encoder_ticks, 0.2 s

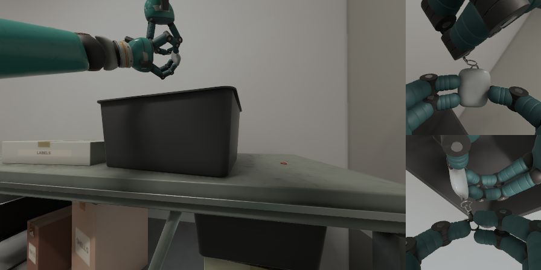R joints 146 9 82 39 80 106 74, 614 -275 384, 33 -36 -87, 26 92 -29, 2, tips 0 -11 129, 12 8 131, -12 8 131. L joints 103 4 -21 50 -56 41 -122, 567 -285 357, -1 -95 31, -83 18 53, 29, tips 0 24 129, 12 -22 132, -12 -22 131. Torso joints 427. Camera 170 -59 100, 76 -65 1, -65 -76 0
3706,2156,2977,2490,2957,3252,2893,2,0,-11,129,12,8,131,-12,8,131,3223,2088,1810,2616,1408,2512,660,29,0,24,129,12,-22,132,-12,-22,131,427

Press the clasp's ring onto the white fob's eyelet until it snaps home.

3705,2159,2978,2486,2959,3250,2895,0,0,-6,125,12,3,128,-12,4,129,3224,2083,1814,2605,1434,2528,709,14,0,13,123,12,-14,128,-12,-13,128,428
